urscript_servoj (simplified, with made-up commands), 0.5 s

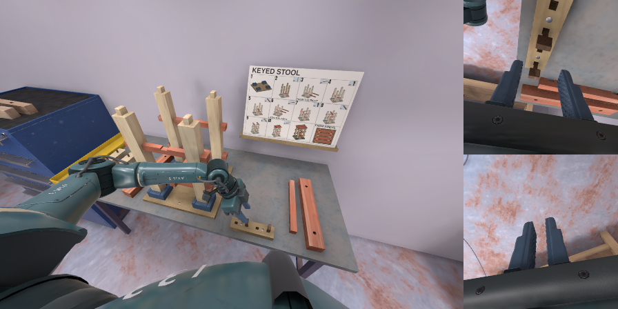R joints 82 119 -63 136 107 -101 -57, 199 -429 351, 0 -1 -100, 97 -23 0, 14. L joints 59 39 -83 107 -106 60 155, 397 48 116, 0 -45 -90, 100 1 0, 44. Torso joints 394. Base. Head 15 41. Camera 111 22 631, 73 20 -65, 26 -97 0
right: servoj([1.4319, 2.0856, -1.1025, 2.3806, 1.8680, -1.7582, -0.9954])
right: rq_move(224)
left: servoj([1.0245, 0.6832, -1.4503, 1.8698, -1.8467, 1.0521, 2.7041])
left: rq_move(153)
set_torso([0.394])
set_base([0.000, 0.000, 0.0000])
set_head([0.2604, 0.7079])

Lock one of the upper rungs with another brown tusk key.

right: servoj([1.4322, 2.0863, -1.1038, 2.3812, 1.8673, -1.7571, -0.9958])
left: servoj([0.9726, 0.6536, -1.4999, 1.7806, -1.8767, 0.9618, 2.6432])
set_base([0.000, 0.000, 0.0001])
set_head([0.2594, 0.7079])
